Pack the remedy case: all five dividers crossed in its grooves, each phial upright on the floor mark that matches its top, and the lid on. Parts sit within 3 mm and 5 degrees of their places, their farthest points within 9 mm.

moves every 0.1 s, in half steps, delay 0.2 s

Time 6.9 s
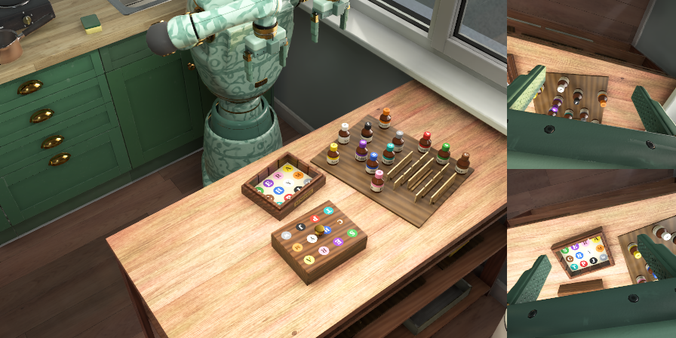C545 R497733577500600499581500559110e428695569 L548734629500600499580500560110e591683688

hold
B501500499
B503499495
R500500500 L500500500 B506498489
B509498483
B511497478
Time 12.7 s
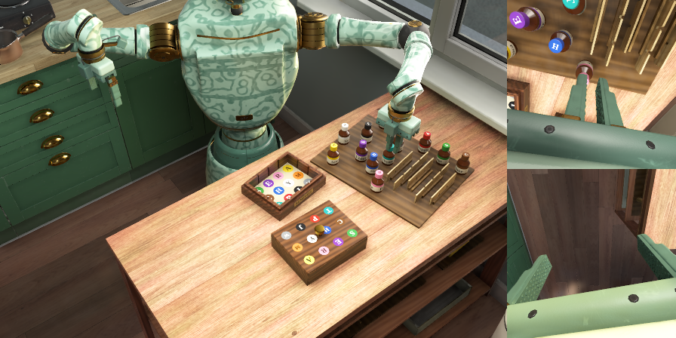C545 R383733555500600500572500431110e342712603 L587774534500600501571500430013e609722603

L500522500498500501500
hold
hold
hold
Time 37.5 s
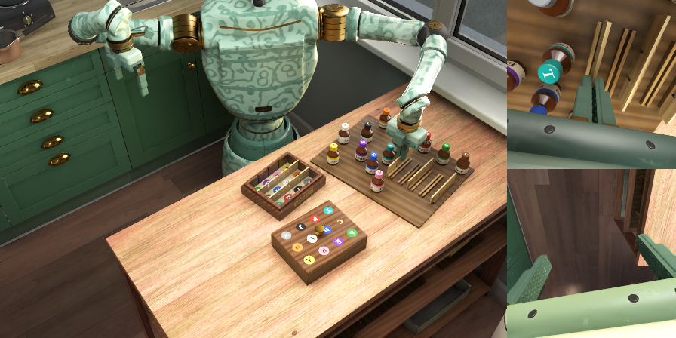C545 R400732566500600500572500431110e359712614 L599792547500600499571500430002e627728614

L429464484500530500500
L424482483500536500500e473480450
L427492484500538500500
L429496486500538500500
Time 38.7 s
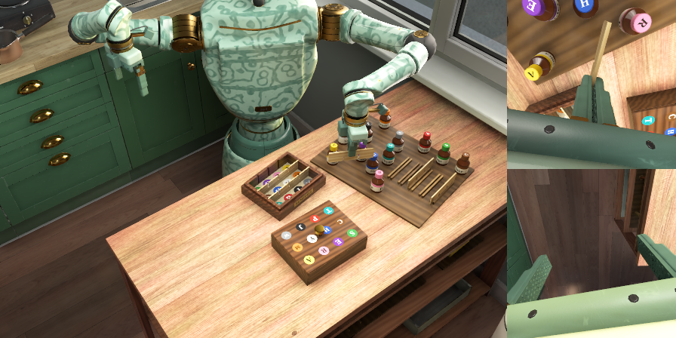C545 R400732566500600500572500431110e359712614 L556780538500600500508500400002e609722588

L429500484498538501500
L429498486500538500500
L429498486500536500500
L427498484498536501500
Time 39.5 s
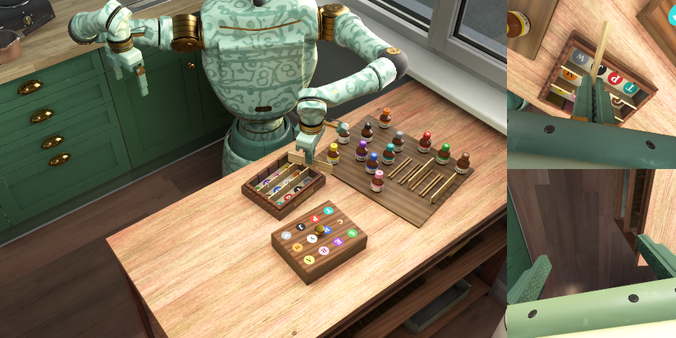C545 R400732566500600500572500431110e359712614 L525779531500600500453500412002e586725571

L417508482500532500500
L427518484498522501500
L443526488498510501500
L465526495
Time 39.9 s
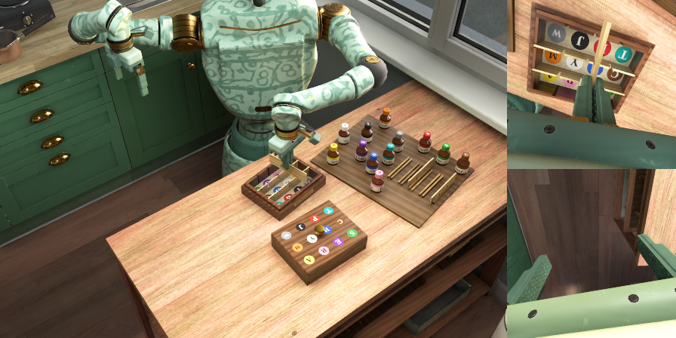C545 R400732566500600500572500431110e359712614 L507780528500600501432501427002e569727566

L486520497
L496512500
hold
hold
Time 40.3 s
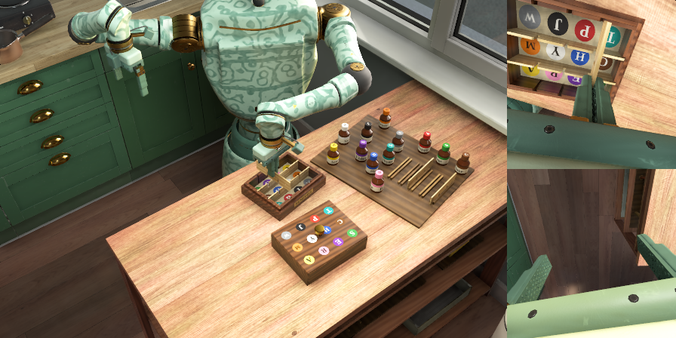C545 R400733565500600500572500431110e359712614 L499786526500600500429500430002e561731564

hold
L503508501
L503520501
L503530501
L503534501
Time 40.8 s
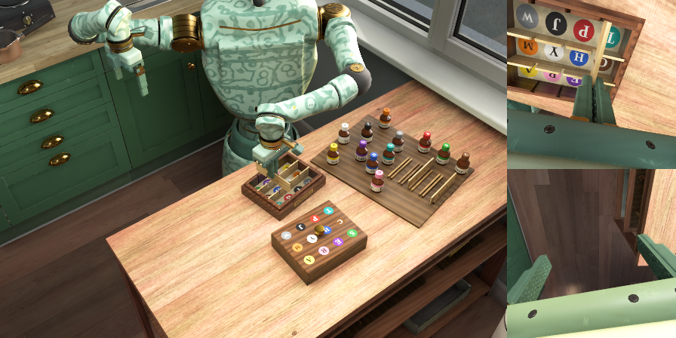C545 R400732566500600500572500431110e359712614 L499787526500600500429500430002e561732564

L503532501
L501530502
L501530502
L501534502
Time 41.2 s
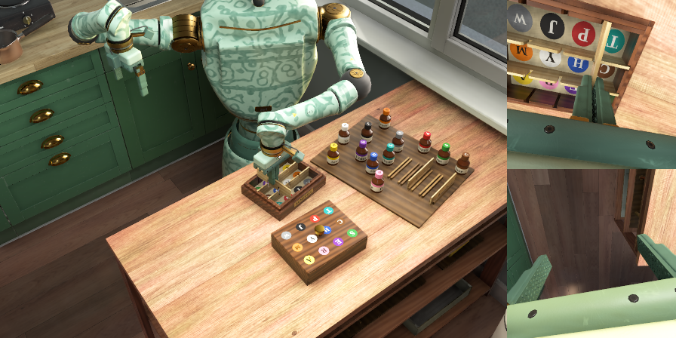C545 R400733566500600500572500431110e359712614 L499794526500600500429500430002e561737565

L503534501
L502530499
L503522501
L503516501
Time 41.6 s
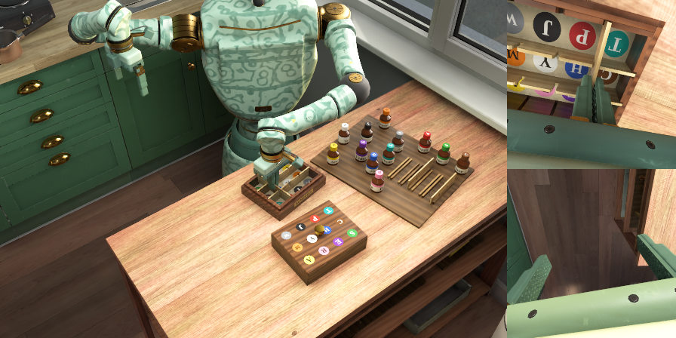C545 R400733566500600500572500431110e359712614 L499800526500600500429500430002e561740565

hold
hold
hold
L502506499500500500511
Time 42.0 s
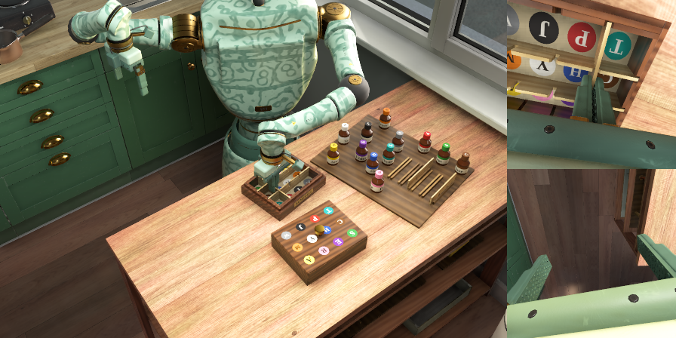C545 R400732566500600500572500431110e359712614 L499802526500600500429500430002e561742565

L502502499
hold
L501494502
L499482503
L501470502
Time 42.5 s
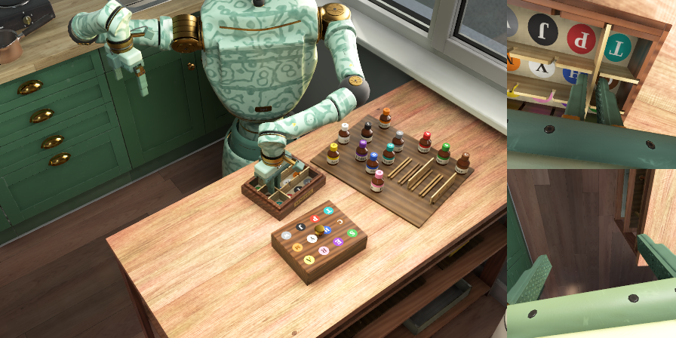C545 R400733565500600500572500431110e359712614 L499803526500600500429500430013e561742565

L507448501
L519430503500496500500
L542430507500488500500e544446502
L567442512500478500500
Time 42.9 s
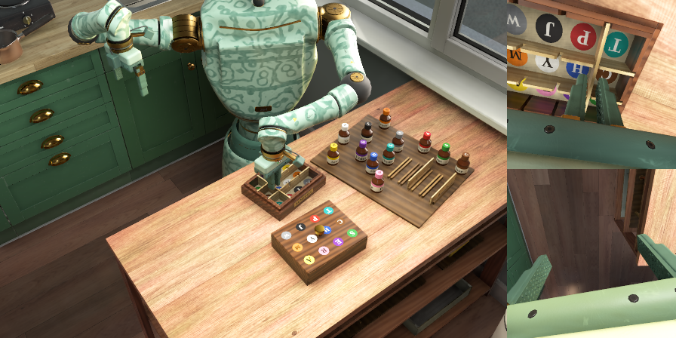C545 R400733565500600500572500431110e359712614 L500796526500600500429500430013e562738565

L579466513503468501500
L583482514503462501500
L584494516502462499500
L585498513499462498500
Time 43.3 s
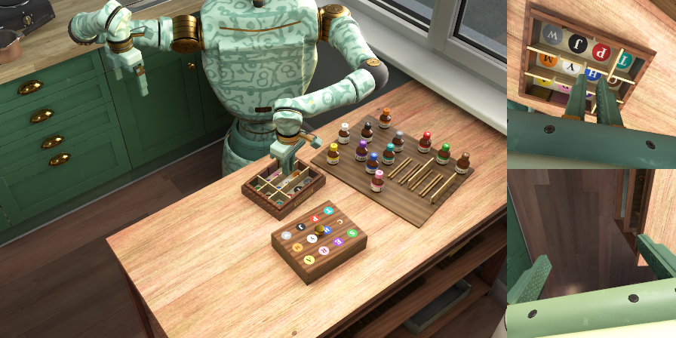C545 R400733565500600500572500431110e359712614 L513784528499600499440499420013e575728567

L583500514500460500500
L583500514502460499500
L585498513502460499500
L583498514502462499500
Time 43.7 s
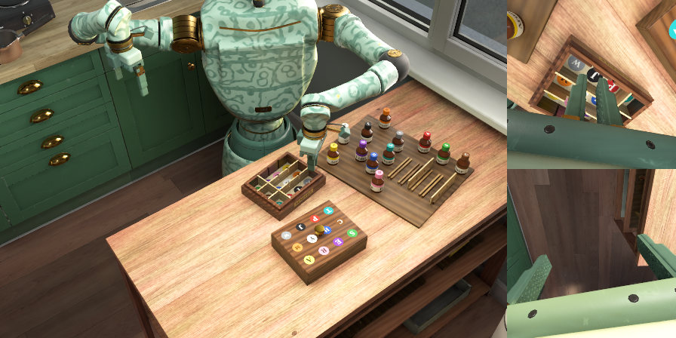C545 R400733566500600500572500431110e359712614 L531783530499600499466499406013e590726573

L584500516502462499500
L583500514500462500500
L583498514500462500500
L583500514500462500500
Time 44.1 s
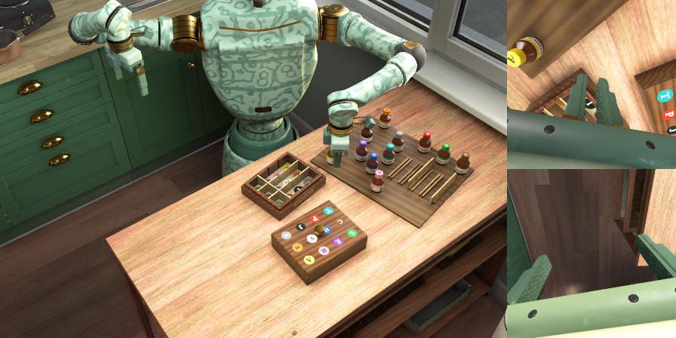C545 R400733566500600500572500431110e359712614 L549783533500600500495500400013e603725582

L583500514501462497500
L583500514501460497500
L583498514500460500500
L583498514500462500500
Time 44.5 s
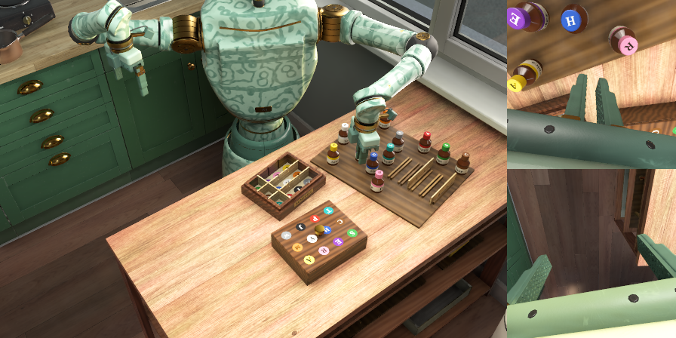C545 R400732566500600500572500431110e359712614 L567783536500600500524500403013e614725592

L583500514500462500500
L583500514500462500500
L590500513501464497500
L594502514501468497500
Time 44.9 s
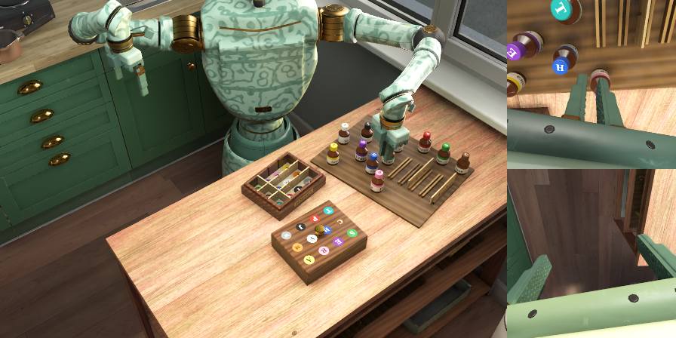C545 R400732566500600500572500431110e359712614 L585783538499600499551500414013e621725603

L585506513500480500500
L570508513500490500500
L547510509
L526512505
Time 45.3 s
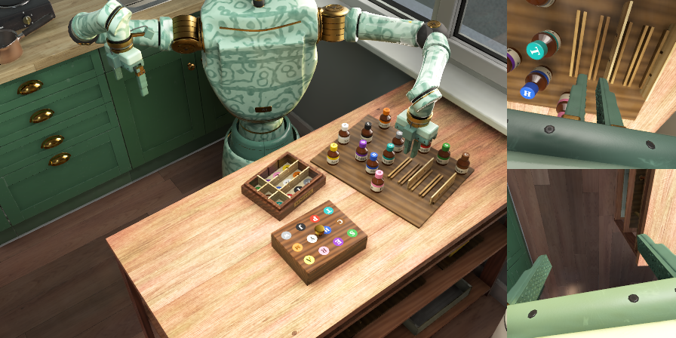C545 R400732566500600500572500431110e359712614 L605784541500600500569500428013e625727611

L510508503
L503502501
hold
hold
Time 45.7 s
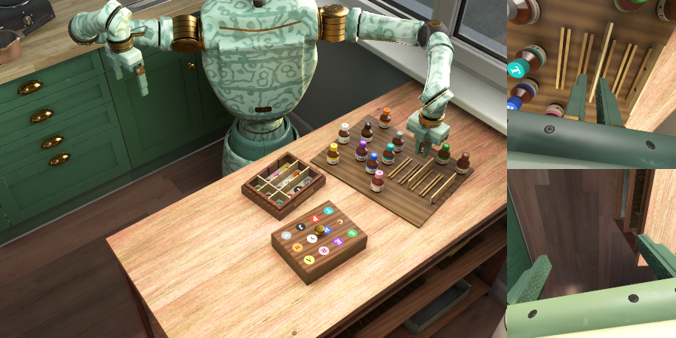C545 R400733566500600500572500431110e359712614 L612786542500600500570500429013e626728613

L501508497
L504520494
L507536491e496504491
L508548488
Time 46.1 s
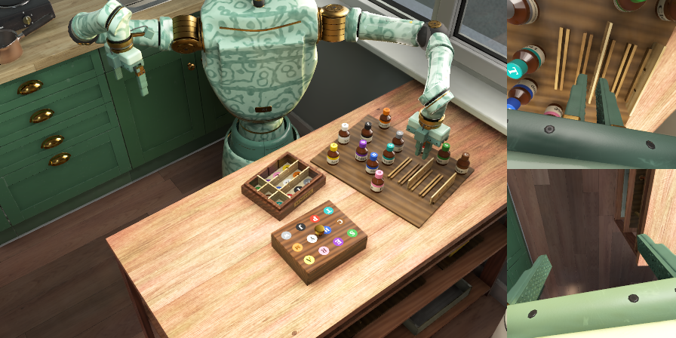C545 R400732566500600500572500431110e359712614 L612788541500600500570500429013e626728613

L507548491
L506540498
L503530501
L500524500
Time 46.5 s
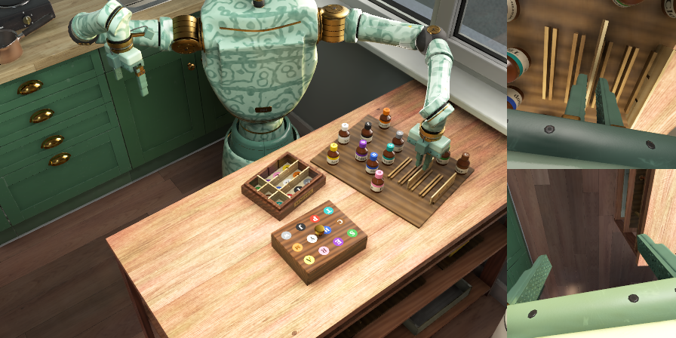C545 R400733565500600500572500431110e359712614 L614798539500600500570500429013e625730610

L498516501
L498508501
L500504500
hold
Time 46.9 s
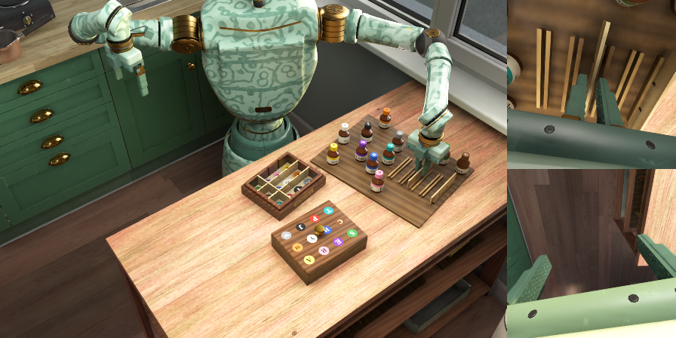C545 R400733565500600500572500431110e359712614 L614802539500600500570500429013e625732610

hold
L499498503500500500487
hold
hold
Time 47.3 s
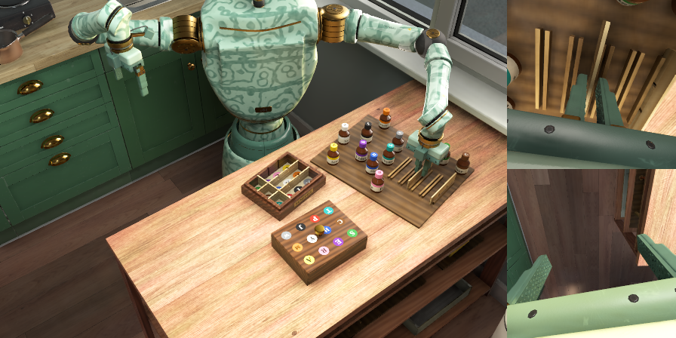C545 R400732566500600500572500431110e359712614 L614803539500600500570500429013e625733610

L500500500
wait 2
L500488500
L500474500
L498448501
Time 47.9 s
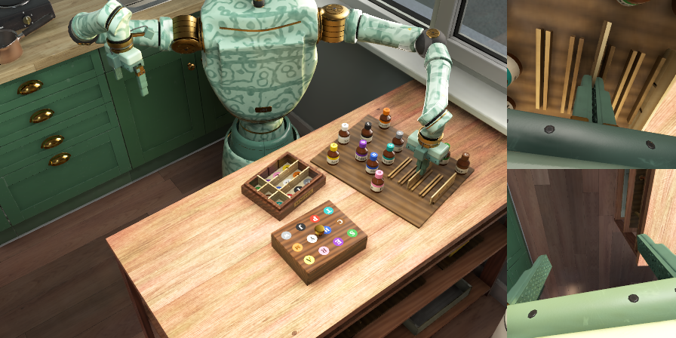C545 R400732566500600500572500431110e359712614 L614803539500600500570500429002e625733610

L496428502
L480422499500504500500
L461428499500510500500
L438444497500522500500
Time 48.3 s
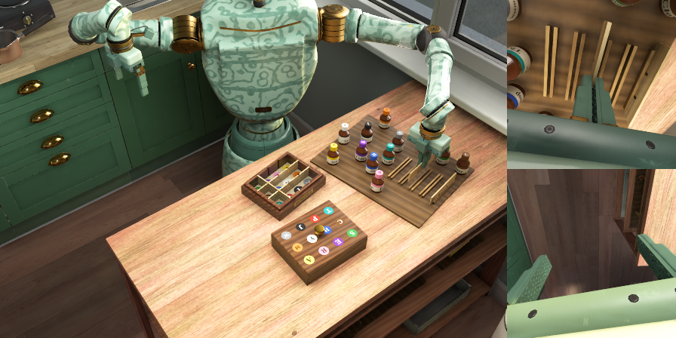C545 R400732566500600500572500431110e359712614 L613793539500600500570500429002e625730611

L425464496503532501500
L420482496503536501500e484482472
L422492495500536500500e484488472
L423496497498536501500e484496470
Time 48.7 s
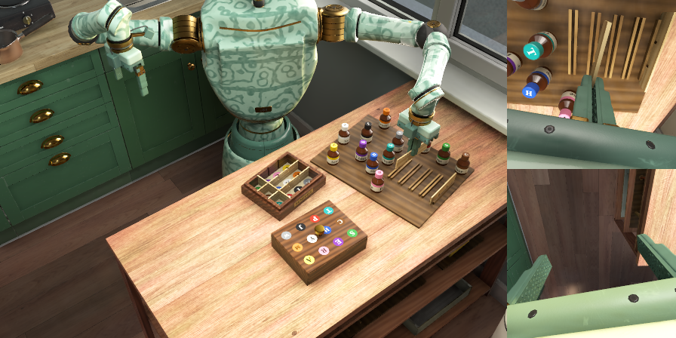C545 R400732566500600500572500431110e359712614 L601781539500600500559500419002e624726608

L423500497501538502500
L423500497501538502500
L423500497500536500500
L421498497500536500500
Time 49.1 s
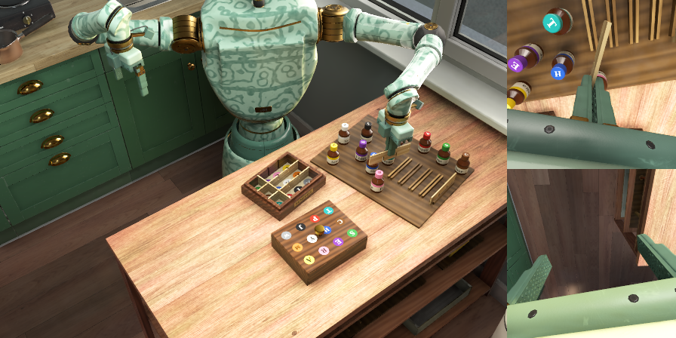C545 R400733566500600500572500431110e359712614 L584780538500600500534500406002e620724601

L422498495500538500500
L422500495499538503500
L423500497499536503500
L423498497500536500500
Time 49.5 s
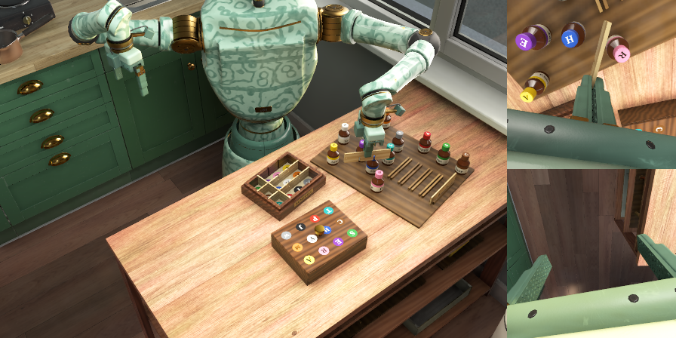C545 R400732566500600500572500431110e359712614 L567780537501600500507500400002e614724593

L423498497500538500500
L425498496500538500500
L423498497500536500500
L423500497501536502500
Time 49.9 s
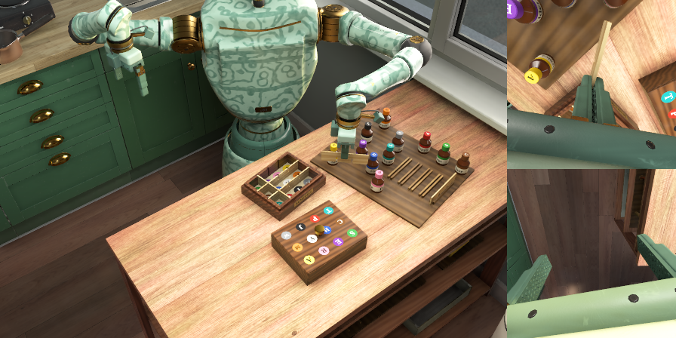C545 R400733566500600500572500431110e359712614 L551780536500600500479500402002e605724584

L422500495499538503500
L422498495498538501500
L423500497498536501500
L417504497500534500500
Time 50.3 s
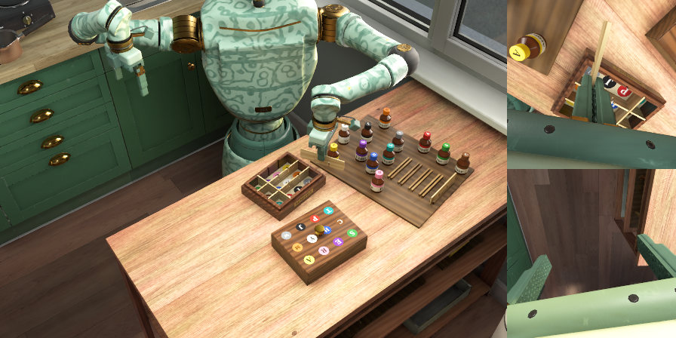C545 R400733565500600500572500431110e359712614 L534780535500600500452500412002e594725576

L412508495500530500500
L420518496498520501500
L441526498498508501500
L467526498
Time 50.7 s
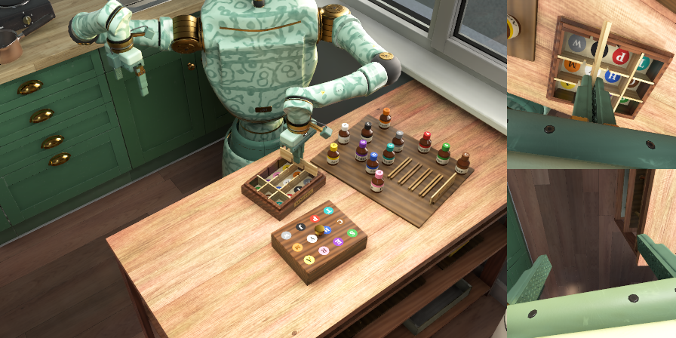C545 R400732566500600500572500431110e359712614 L516781534500600501431501427002e580727568

L487520499
L496512502
hold
hold
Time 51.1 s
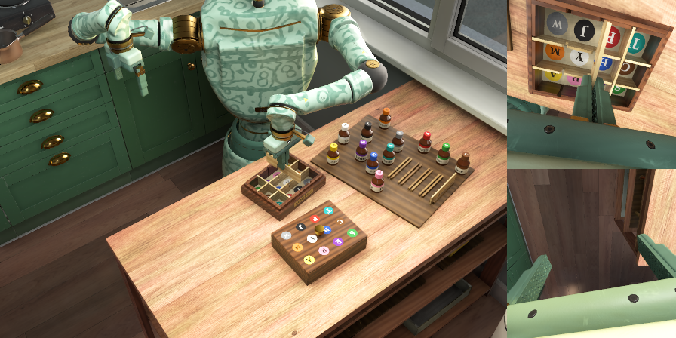C545 R400733565500600500572500431110e359712614 L507786534500600500429500430002e572731566

hold
L504508500
L504520500500502500500
L504528500
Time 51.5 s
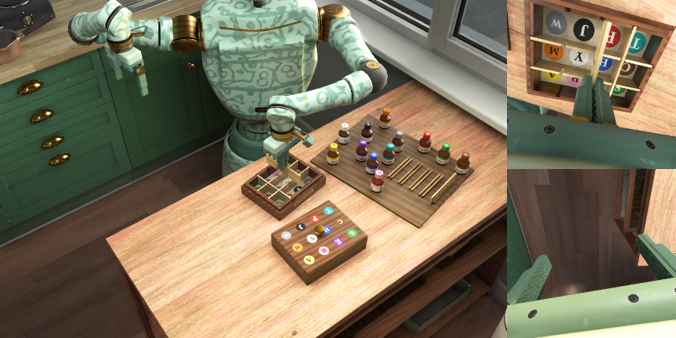C545 R400733566500600500572500431110e359712614 L507787534500600500429500430002e572731566

L502532499
L500530500
L501530502
L503530501
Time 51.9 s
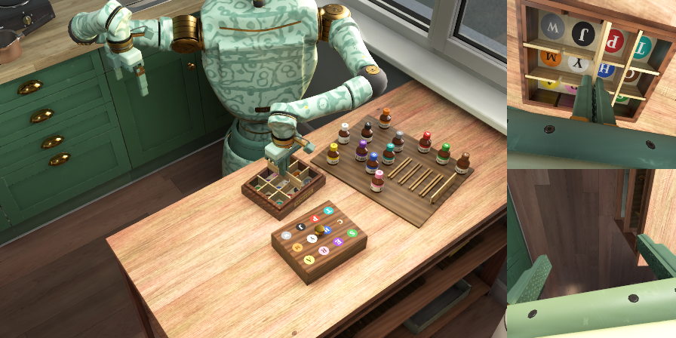C545 R400733566500600500572500431110e359712614 L507793534500600500428500430002e573735566

L502534499
L502532499
L502530499
L502524499
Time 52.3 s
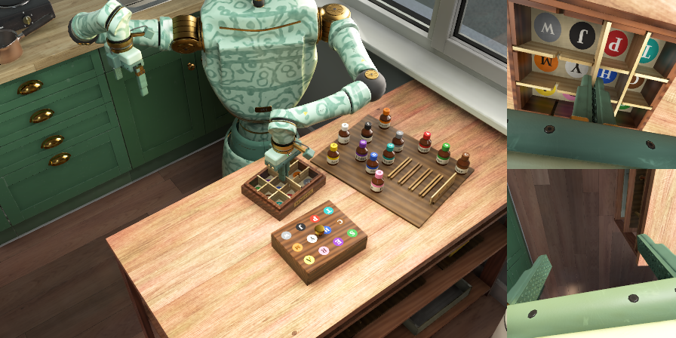C545 R400732566500600500572500431110e359712614 L507799534500600500428500430002e572739567

L502516499
L503510501
hold
hold
L502506499502500499511
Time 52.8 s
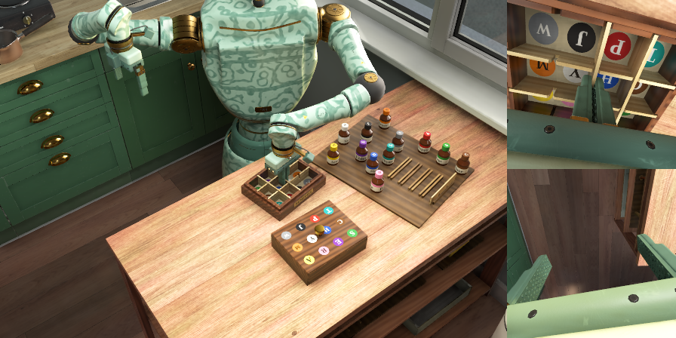C545 R400732566500600500572500431110e359712614 L507802534500600500428500430002e572741567

L502502499
L502500499
L502498499
L502488499
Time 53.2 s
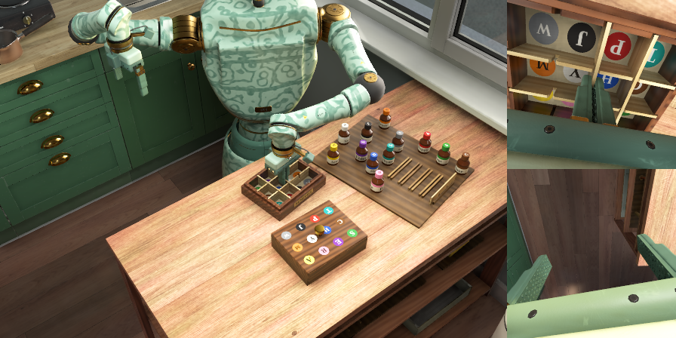C545 R400733566500600500572500431110e359712614 L507802534500600500429500430002e572741567

L503472501
L507446501
L517428500500496500500
L544430497500486500500
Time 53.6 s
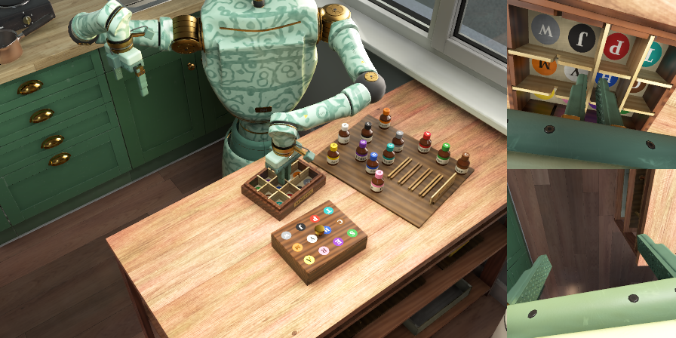C545 R400733565500600500572500431110e359712614 L508799533500600500428500430013e573740567

L570444497500478500500
L585464496501470502500
L587482495500464500500
L587494495500460500500
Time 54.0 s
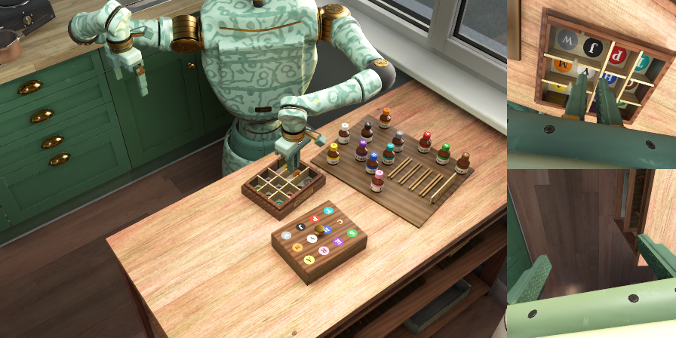C545 R400733566500600500572500431110e359712614 L517785533500600500435500424013e581730569

L588498494502460499500
L588500494502460499500
L588500494500460500500
L587500495499462498500
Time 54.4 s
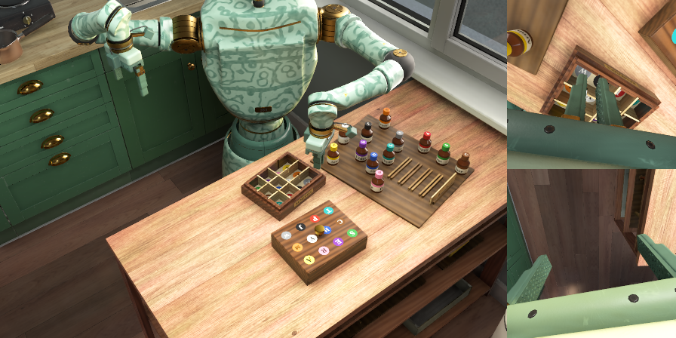C545 R400733566500600500572500431110e359712614 L535783531499600500459500409013e594727575

L587500497499462498500
L587498495500460500500
L587498495500460500500
L588500494502462499500
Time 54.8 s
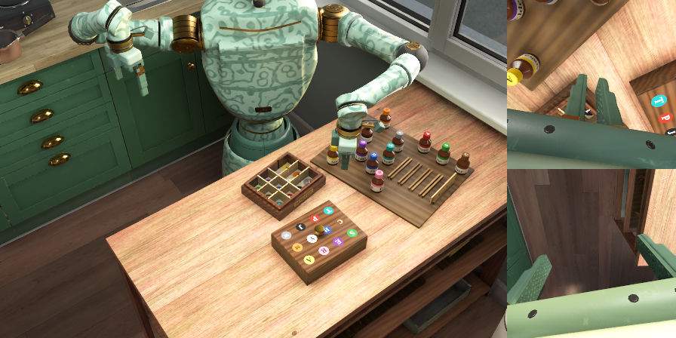C545 R400732566500600500572500431110e359712614 L555783530499600500488500401013e605727583

L588500494501462497500e528494532
L587498495499462498500e525492531
L587498495500462500500
L588498494500460500500
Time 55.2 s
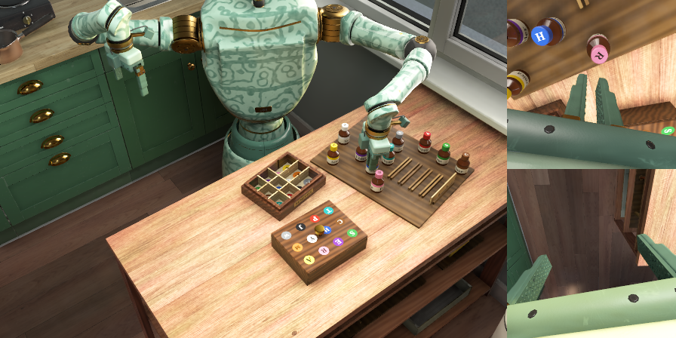C545 R400732565500600500572500431110e359712614 L574783528500600500517500402013e612726591

L587500495499460498500
L587500495499460498500
L588500494500462500500
L595500494500464500500
